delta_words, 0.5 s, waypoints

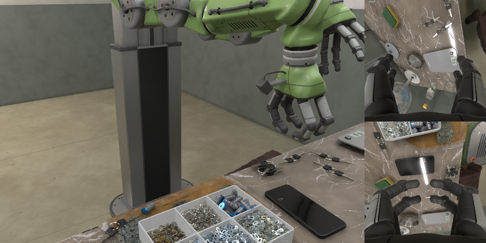R 234 262 576, 12 99 6, -39 0 92, 18, tips 18 -17 131, 18 17 130, -18 17 130, -18 -17 130. L 430 161 805, 26 88 -39, -9 43 90, 126, tips 18 74 147, 18 -74 147, -18 -74 147, -18 74 147. Camera 1185, 0 38 93, 100 0 0

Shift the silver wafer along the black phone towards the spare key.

R right 1 down 121 ccw 1 open 1t500500499i500501500m500501500r500499500 L down 113
